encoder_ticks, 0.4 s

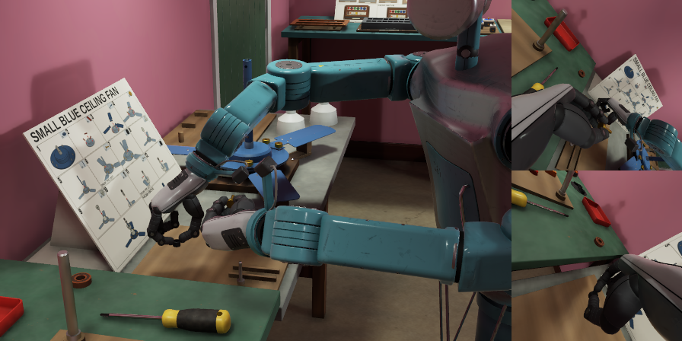R joints 111 5 -96 65 62 -63 60, 714 20 56, 0 0 -100, 99 16 0, 2, tips 18 34 106, 19 57 108, 7 44 64. L joints 97 61 -76 88 145 -46 45, 633 186 198, -20 -98 -3, -85 16 50, 4, tips 15 -35 124, 24 -54 126, 6 -54 125. Torso joints 98. Base. Camera 753 1125 616, -16 -92 -36, -98 18 -2
3315,2101,956,2782,2752,1331,2728,2,18,34,106,19,57,108,7,44,64,3149,2741,1182,3044,3701,1519,2562,4,15,-35,124,24,-54,126,6,-54,125,98,0,0,2048

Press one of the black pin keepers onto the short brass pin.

3396,2236,956,3089,2748,1197,2909,0,18,36,104,19,53,106,7,44,63,3130,2762,1166,3109,3675,1626,2596,0,17,-46,121,22,-45,123,6,-51,124,97,0,0,2048
